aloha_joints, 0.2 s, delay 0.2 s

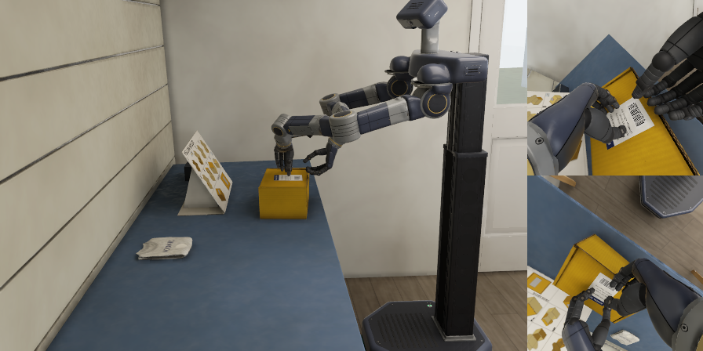R joints 17 73 -101 107 -144 95 98, 477 -63 182, 94 -13 -31, -32 -5 -95, 18, tips 15 31 124, 21 63 125, 4 64 125, -13 64 122, -28 66 109. L joints 7 78 -89 51 111 -60 -58, 553 -71 158, 0 0 -100, 3 100 0, 36, tips 15 -21 125, 21 -72 126, 4 -72 126, -13 -73 122, -28 -75 110. Torso joints 639. Base. Camera 591 1900 728, 3 -96 -29, -100 -2 -4
[0.122, 1.364, -1.550, 0.889, 1.936, -1.051, -1.006, 0.37, 0.015, -0.021, 0.125, 0.021, -0.072, 0.126, 0.004, -0.072, 0.126, -0.013, -0.073, 0.122, -0.028, -0.075, 0.110, 0.301, 1.267, -1.768, 1.874, -2.517, 1.656, 1.702, 0.18, 0.015, 0.031, 0.124, 0.021, 0.063, 0.125, 0.004, 0.064, 0.125, -0.013, 0.064, 0.122, -0.028, 0.066, 0.109, 0.639, 0.000, 0.000, 0.000]

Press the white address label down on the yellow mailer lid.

[0.117, 1.339, -1.549, 0.873, 1.926, -1.040, -1.024, 0.38, 0.015, -0.021, 0.125, 0.021, -0.072, 0.126, 0.004, -0.072, 0.126, -0.013, -0.073, 0.122, -0.027, -0.074, 0.110, 0.301, 1.267, -1.768, 1.874, -2.517, 1.657, 1.702, 0.19, 0.015, 0.031, 0.124, 0.021, 0.063, 0.125, 0.004, 0.064, 0.125, -0.013, 0.064, 0.122, -0.027, 0.065, 0.109, 0.639, 0.000, 0.000, 0.000]
